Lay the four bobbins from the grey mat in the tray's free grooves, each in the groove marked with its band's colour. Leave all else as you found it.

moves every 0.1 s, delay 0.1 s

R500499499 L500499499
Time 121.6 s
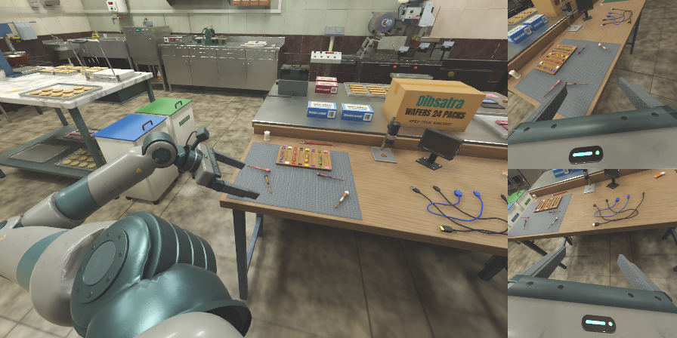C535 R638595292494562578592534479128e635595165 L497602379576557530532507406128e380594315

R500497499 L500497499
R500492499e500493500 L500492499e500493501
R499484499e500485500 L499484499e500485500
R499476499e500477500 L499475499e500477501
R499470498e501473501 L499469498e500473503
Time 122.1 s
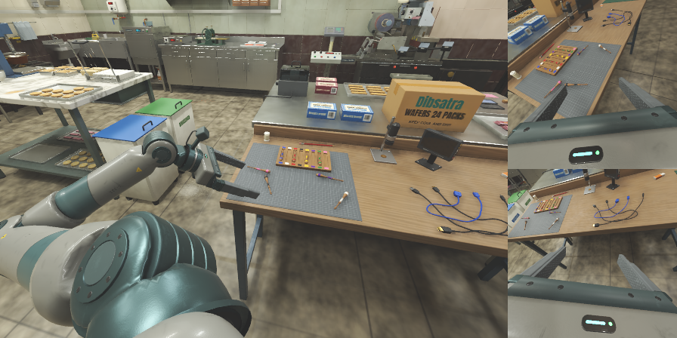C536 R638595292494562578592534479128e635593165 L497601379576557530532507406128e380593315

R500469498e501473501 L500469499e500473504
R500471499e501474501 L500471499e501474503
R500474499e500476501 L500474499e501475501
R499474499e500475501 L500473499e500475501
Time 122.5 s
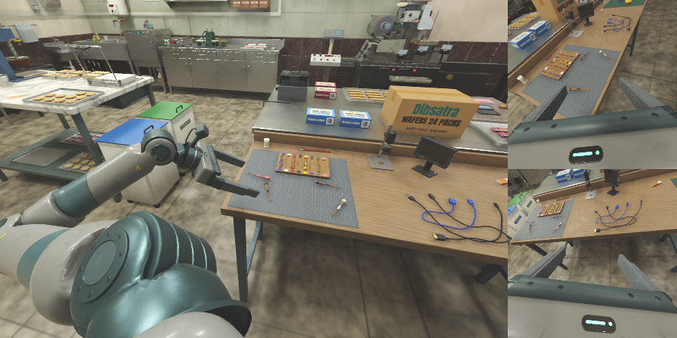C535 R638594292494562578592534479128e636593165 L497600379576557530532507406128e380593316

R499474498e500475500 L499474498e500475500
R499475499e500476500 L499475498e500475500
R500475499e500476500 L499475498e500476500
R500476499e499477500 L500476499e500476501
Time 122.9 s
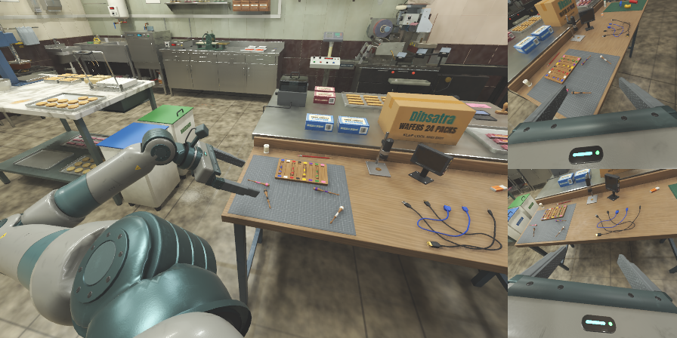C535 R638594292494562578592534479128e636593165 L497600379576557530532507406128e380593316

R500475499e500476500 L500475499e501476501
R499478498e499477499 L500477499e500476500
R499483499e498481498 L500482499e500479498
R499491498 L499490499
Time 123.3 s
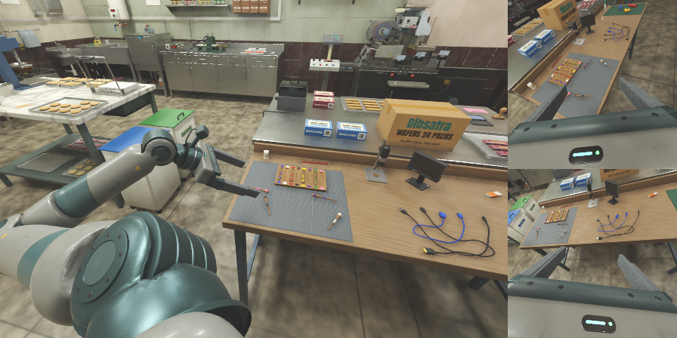C536 R638594292494562578592534479128e635593165 L497600379576557530532507406128e380593315

R500496499
hold
hold
hold
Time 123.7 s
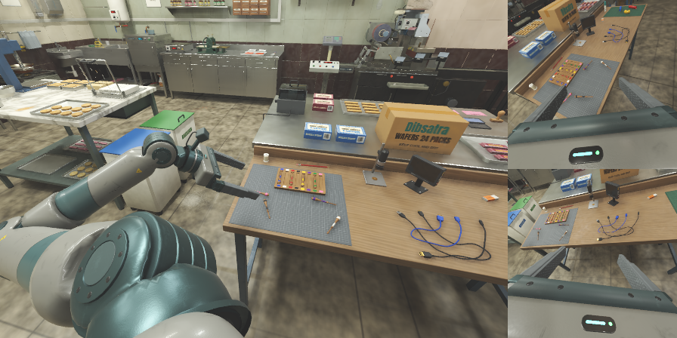C535 R638596292494562578592534479128e635595165 L497602379576557530532507406128e380595315

hold
L507503505498501498500e509510510
L516509513495502496500e519521520
L529516522492505495500e532532534
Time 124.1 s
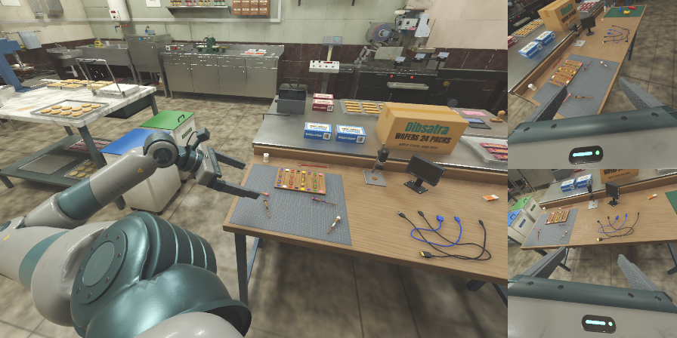C535 R638595292494562578592534479128e635595165 L500604383578556527531503405128e383598318

L540520525490507495500e535524543
L549521523490509495500e534509549
L553521518491510496500e530495551
L556519513493511497500
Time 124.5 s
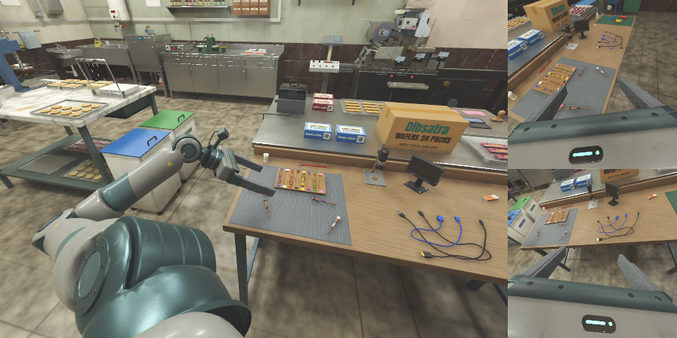C536 R638596292494562578592534479128e635595165 L515611390583554513521490403128e395603334

L558518510495511499460
L560516507496512500460
L558516504497512501460
L549513502498511501460
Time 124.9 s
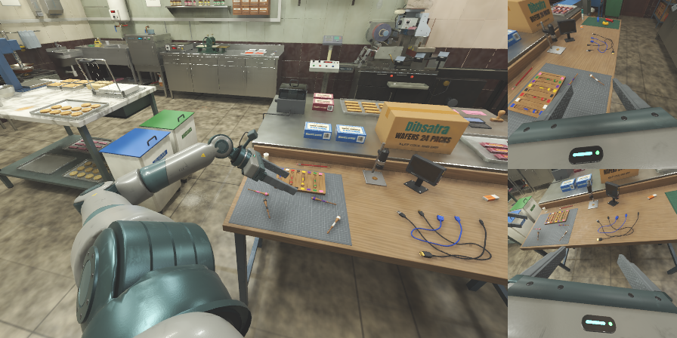C536 R638595291495562578592534479128e635595165 L537617393584554496506484401088e407596353

L539510501500509502460e531471537
L532508500500507502473e527468532
L529507500501507502500e528471529
L526508501501506502500
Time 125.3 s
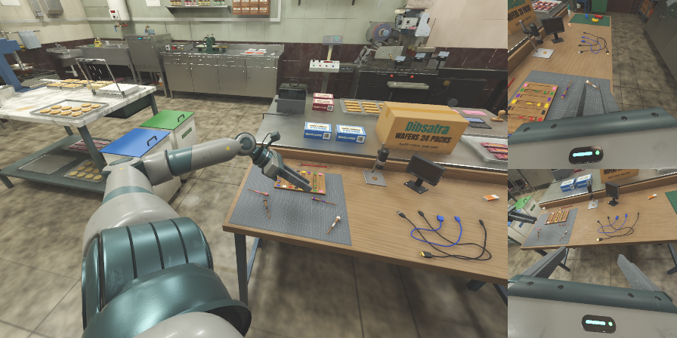C536 R638596291495562578592534479128e635595165 L551622394582556486494483402032e418585366

L524508502502506502500e531505516
L523508501502506502500e535523510
L524508500502507503500e538533506
L527510502502508504500e547539504
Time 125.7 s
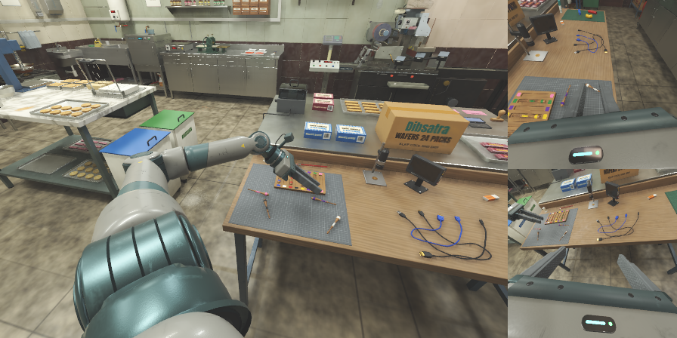C536 R638595291495562578592534479128e635595165 L559625395579558481488485402032e429590370

L532516507504509505500e561544504
L536522511506511507500e571540504
L535529518508512510500
L531534527510513512500
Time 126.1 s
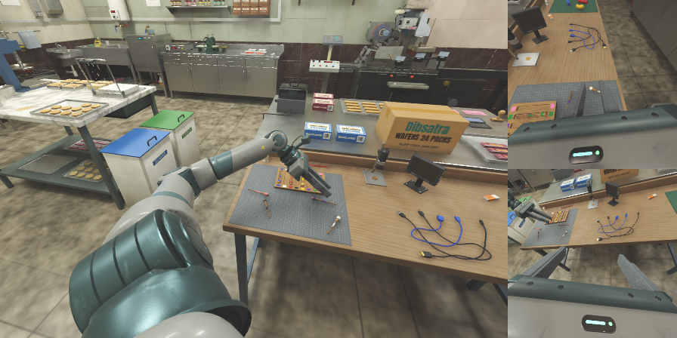C536 R638596291495562578592534479128e635595164 L571633399571566474476489404032e452604372

L520538536512511512500
L510539541513509512500
L500533537511506510500
L496525530509503508500
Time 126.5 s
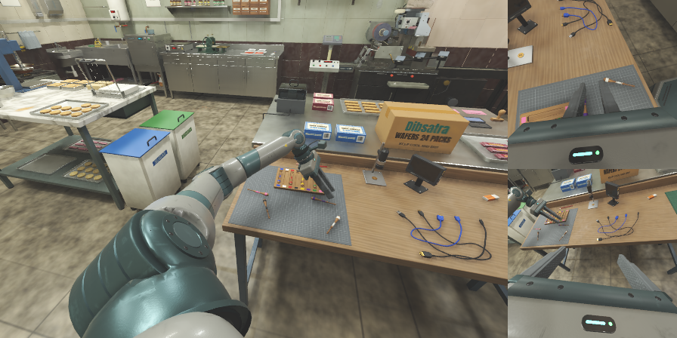C536 R637596291494562578592534479128e634595164 L576646413557578475464497407032e472602375

L495514518
hold
hold
hold
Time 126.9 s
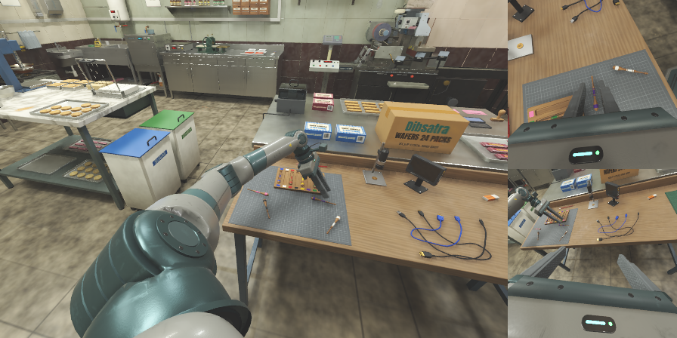C536 R637595291494562578592534479128e635595164 L575650417554581478463500407032e475601375

hold
L500499499
L500503499
L500513499
L500520498
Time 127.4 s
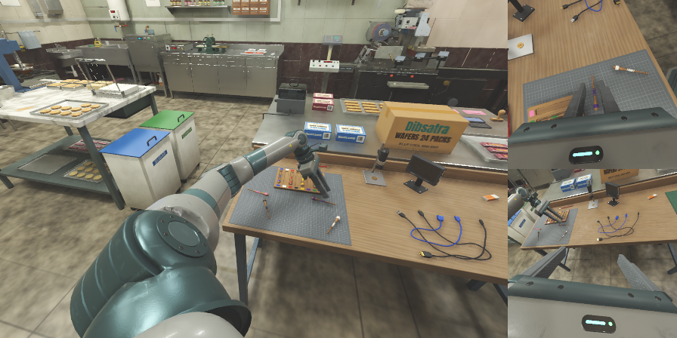C536 R637595291494562578592534479128e635595164 L575651418554581479464500407032e475602375

L500523498
L499519499
L499513499
hold
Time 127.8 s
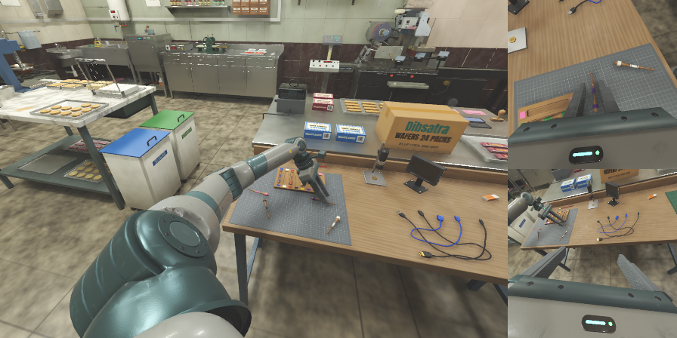C536 R637596291494562578592534479128e635595164 L575659417554581479464500407032e476604373

hold
L499499499
L499499499501500500468
hold
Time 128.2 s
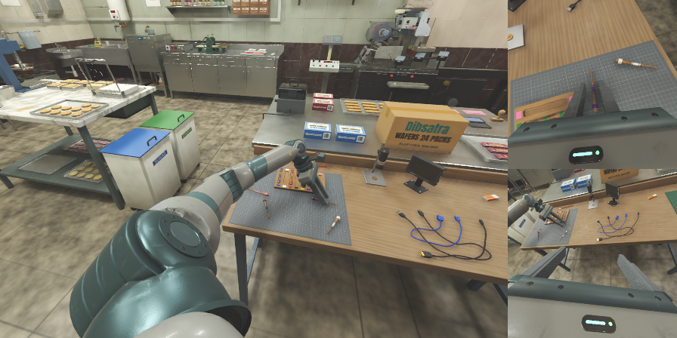C536 R637595291494562578592534479128e635595164 L575660418554581479464500407027e476605373

hold
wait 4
L500498498
L500497498
hold
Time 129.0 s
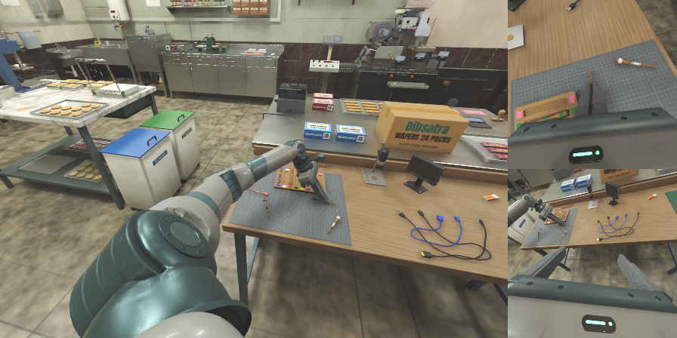C536 R637595291494562578592534479128e635595164 L575660417554581479464500407005e476605373

L499497498
hold
hold
hold
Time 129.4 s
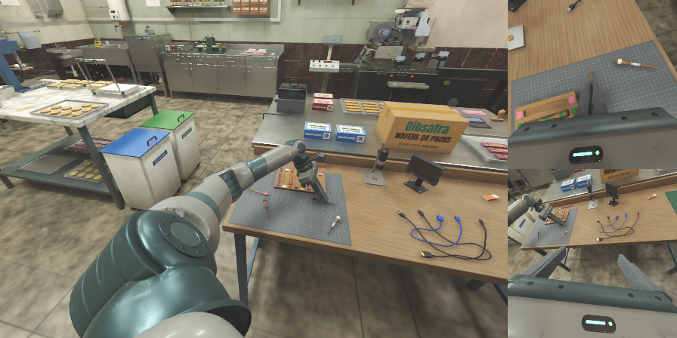C536 R637595291494562578592534479128e635595164 L575660417554581479464500407005e475605373

L500490499
L500481499500499500500
L499474503500493500500
L497475508500487500500
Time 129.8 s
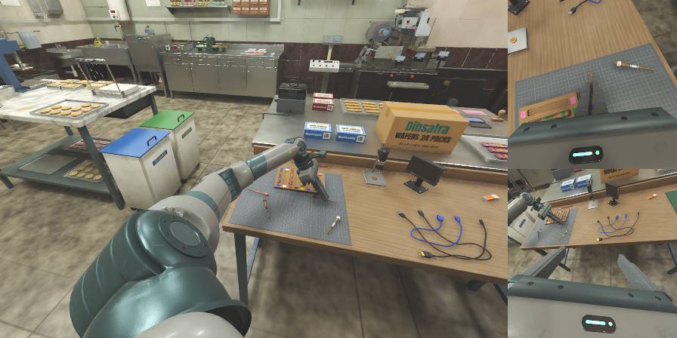C536 R637596291494562578592534479128e635595164 L575655418555582481466500406005e474603374

L496480512500482499500e484500500
L496485514500479498500
L496490515500478499500
L496491516500477499500
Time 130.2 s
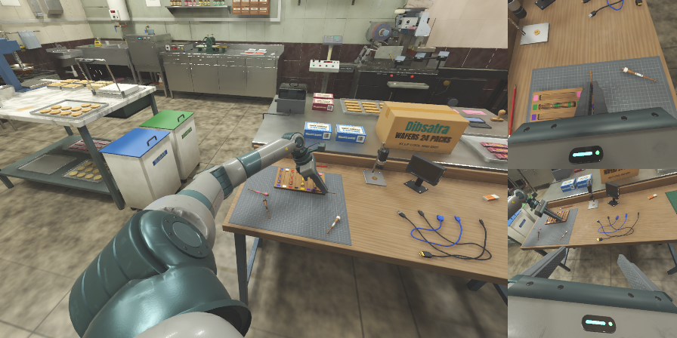C536 R637595291494562578592534479128e635595164 L574649423558581495490501401005e467602374

L495493515501477499500
L495494515501478499500
L495495515501478499500
L495495516501478499500
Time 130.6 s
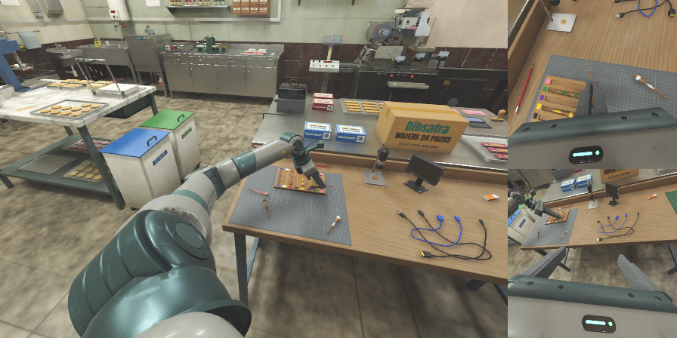C536 R637595291494562578592534479128e635595164 L572647429558581512518501402005e462602374

L495496515501477499500
L496496515501477499500
L495496514501477499500e506508496
L495497514501478499500
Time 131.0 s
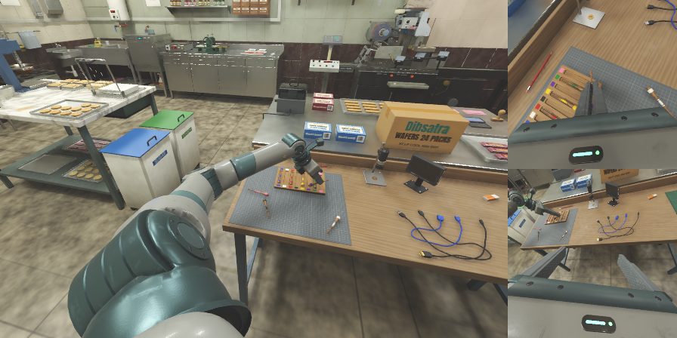C536 R637595291494562578592534479128e635595164 L571647435553580528545501411005e461604373

L494498514501478499500
L494499515501478499500
L494499515500477499500
L495499515501477499500
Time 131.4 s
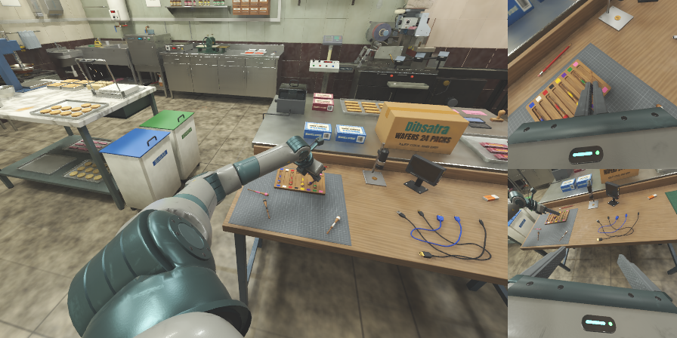C536 R637596291494562578592534479128e635595164 L569647440545579542568501426005e464607372

L494499515501477500500
L494500514501478500500
L494500515501478500500
L494501514501477499500
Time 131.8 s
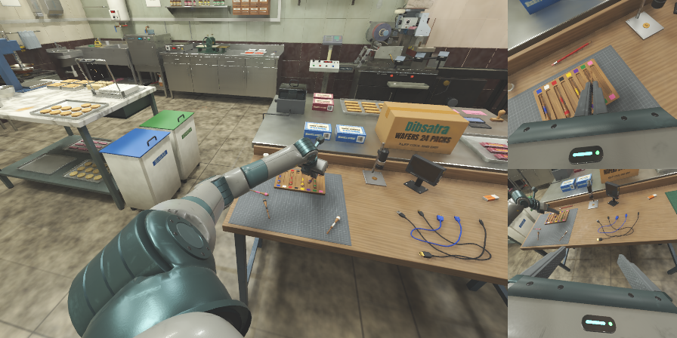C536 R637596291494562578592534479128e635595164 L567647446532579553585501448005e471610371

L494503513501477499500e526502499
L494504512501479499500e524497502
L495506510501483500500e520494503
L496506508500487500500e517495502
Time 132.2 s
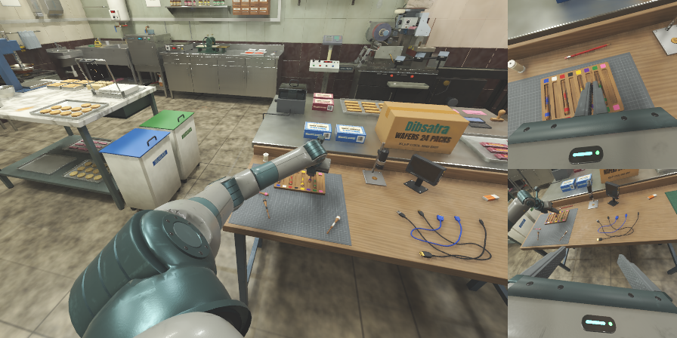C536 R637595291494562578592534479128e635595164 L565649451518578560596500472005e478609371

L497504504e511497501
L498501501500497500500
hold
hold
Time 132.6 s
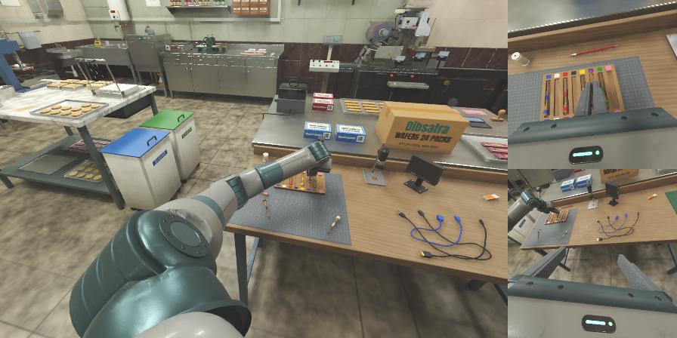C536 R637595291494562578592534479128e635595164 L564650452514578561598500478005e480608371

hold
L500505500e502497501
L500511501e501494503
L499514501e501495503
L499513500e501496503
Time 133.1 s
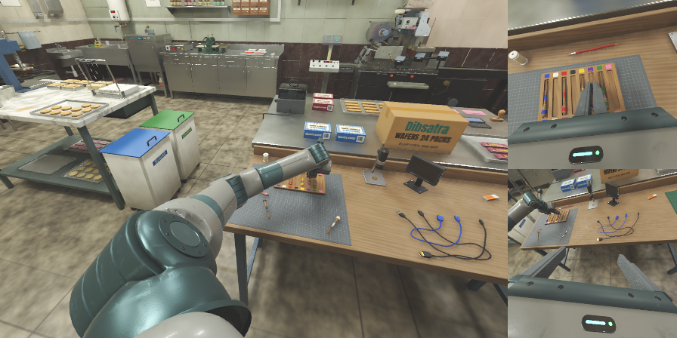C536 R637596291494562578592534479128e634595164 L564654453513578561598500478005e480607372

L499509499e501496502
L500506498500499500510e502495502
hold
hold
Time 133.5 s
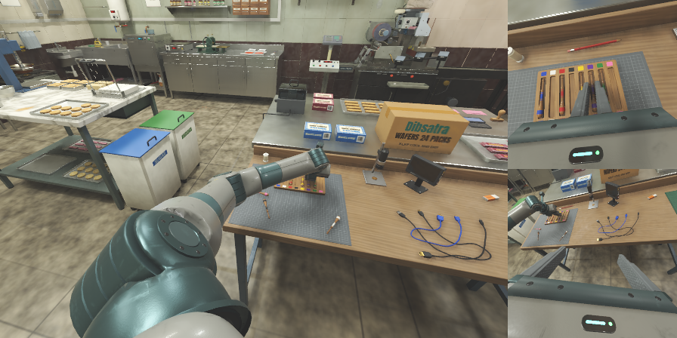C536 R637596291494562578592534479128e635595164 L564657453513578561598500479015e479606373

hold
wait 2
L499489499
L500480497500501500500
L502472485500504500500
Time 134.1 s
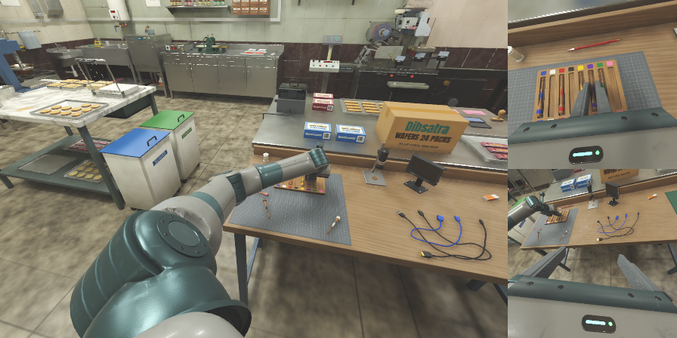C536 R637595291494562578592534479128e635595164 L564656453513578561598500479015e479604373

L505472470500507500517
L507477454500510500500
L508482446499511500500
L510489439499513500500
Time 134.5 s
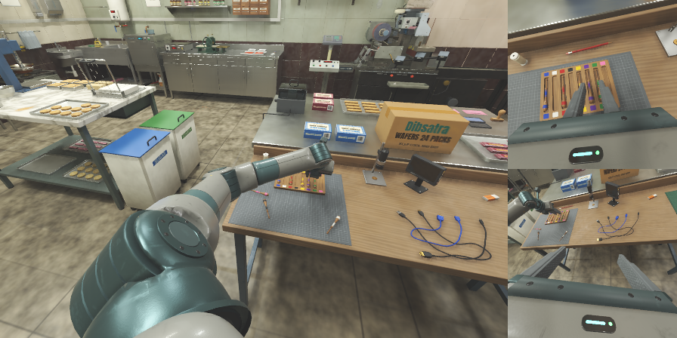C536 R637595291494562578592534479128e635595164 L566647442518578560596500470032e472603374

L510493438499513500500
L511497436499514500500
L510498437499514500500
L510501436499514500500
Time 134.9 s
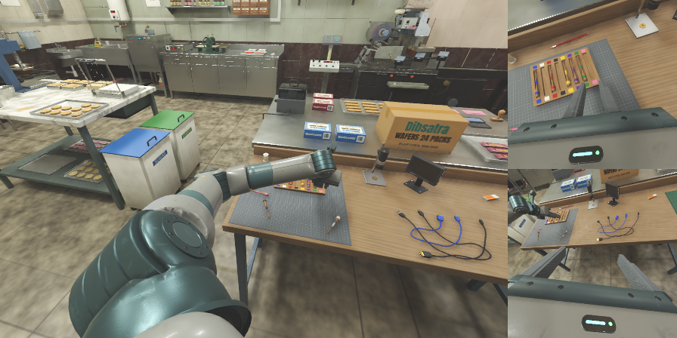C536 R637595291494562578592534479128e635595164 L570644420528578556589500455032e467605373

L510503437499514501500
L510506438499513501500
L510509442499513500500
L507512454499510500500
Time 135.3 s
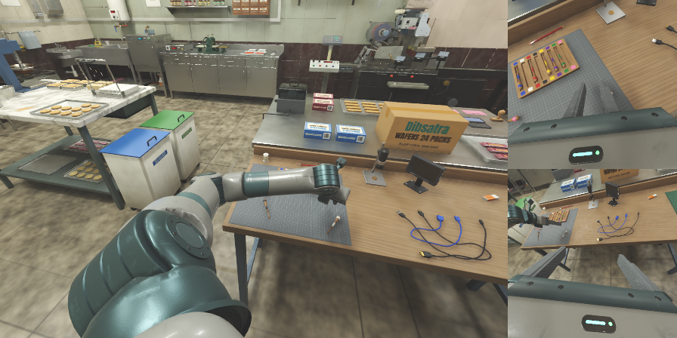C536 R637595291494562578592534479128e635595165 L574646399536578550581500441032e466608371

L505513469500507500500
L502509483
hold
hold
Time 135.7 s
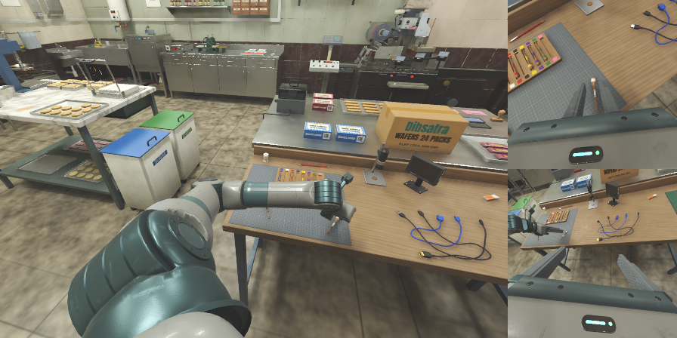C536 R637595291494562578592534479128e635595165 L576650388540578547576500435032e466611370

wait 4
L499499500
hold
hold
hold
L500509500
L501519500
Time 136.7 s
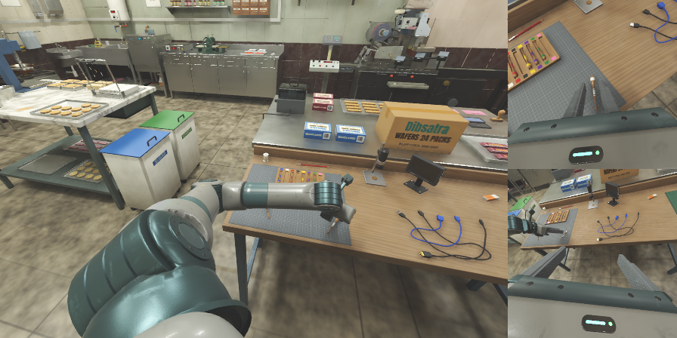C536 R637595291494562578592534479128e635595165 L576650388540578547576500435032e465611370

L501525500
R499499499 L500522500
L499515500
L499508499
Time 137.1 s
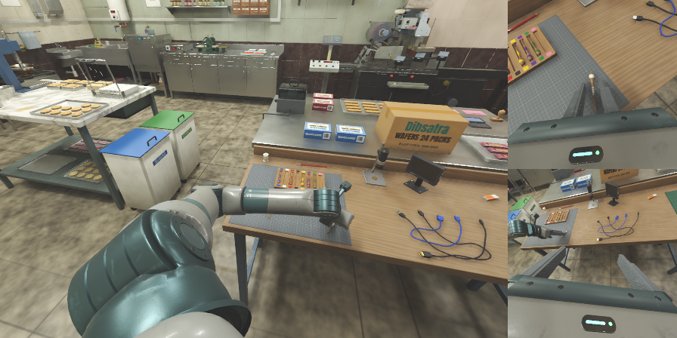C536 R637596291494562578592534479128e635595165 L576658389540578547576500435032e465614367

hold
hold
L500500499
L500500499500500500468
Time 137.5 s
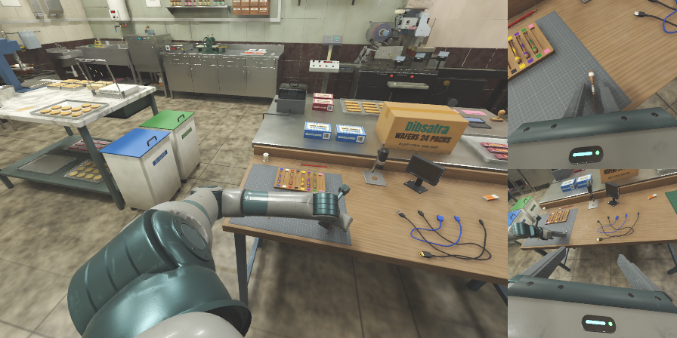C536 R637595291494562578592534479128e635595165 L576660389540578547576500435032e464615367

hold
hold
hold
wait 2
L499490499
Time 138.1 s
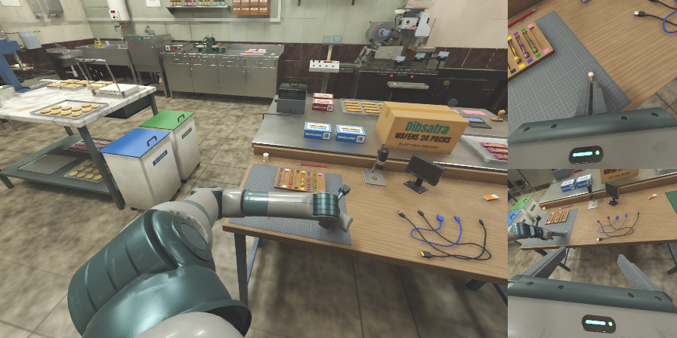C536 R637595291494562578592534479128e635595165 L576660389540578547576500435005e465615367

L498481502
L492473514499497500500
L485472527499494500500e493479513
L477476542498491501500
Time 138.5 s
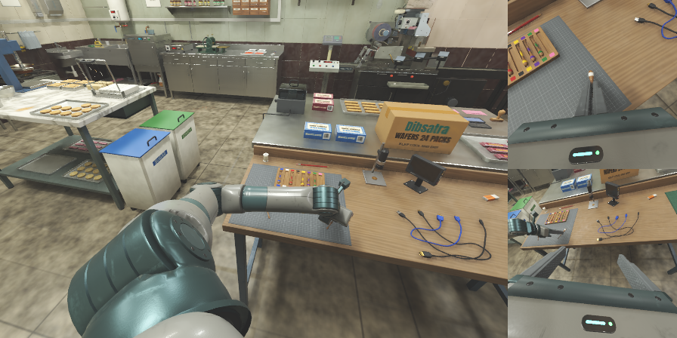C536 R637595291494562578592534479128e635595165 L573651395538579548579500438005e463610370

L473483550498490501500
L470488555498489501500
L469491557499489501500
L469494557499489501500
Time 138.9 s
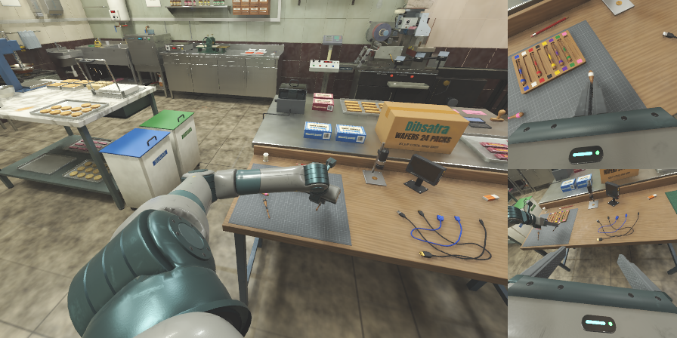C536 R637595291494562578592534479128e635595164 L564648412531581550585499448005e458602373

L470496556498489501500
L469497556498488501500
L469498556498488501500
L469499555499488501500
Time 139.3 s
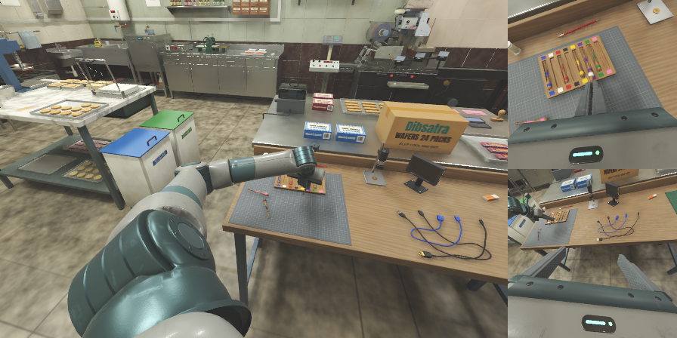C536 R637595291494562578592534479128e635595164 L553647432523583551592499460005e455598375

L469500555499488501500
L470502554499489501500
L472504551499490501500
L478507540499492501500
